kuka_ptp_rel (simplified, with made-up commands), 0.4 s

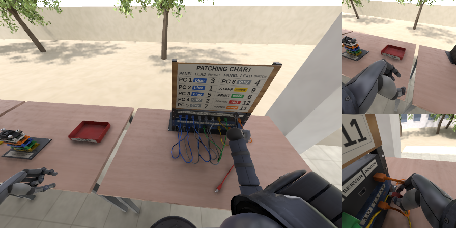R joints -6 18 28 106 -23 -77 108, 405 -608 882, 57 -30 -77, -47 -88 0, 3, tips 17 34 124, 16 60 125, 7 45 62, -10 43 56, -22 42 51. L joints -16 47 24 119 76 -63 27, 444 333 993, 9 -63 -77, -99 -14 0, 18, tips 15 -24 124, 15 -70 125, 6 -43 74, -10 -40 66, -22 -39 60. Torso joints 753. Base. Head -22 42. Camera 128 -31 1472, 69 -28 -67, -37 -93 0

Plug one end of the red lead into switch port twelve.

R: PTP_REL {A1 1.04, A2 0.30, A3 -0.16, A4 -1.16, A5 -0.11, A6 0.21, A7 -0.14}
R: GRIP(0.3)
R: SET_thumb({thumb_x -1.4, thumb_y -10.3, thumb_z 3.3})
R: SET_index({index_x -2.1, index_y 9.2, index_z 3.7})
L: PTP_REL {A1 0.03, A2 0.01, A3 -0.04, A4 0.02, A5 -0.04, A6 0.00, A7 0.06}
L: GRIP(17.8)
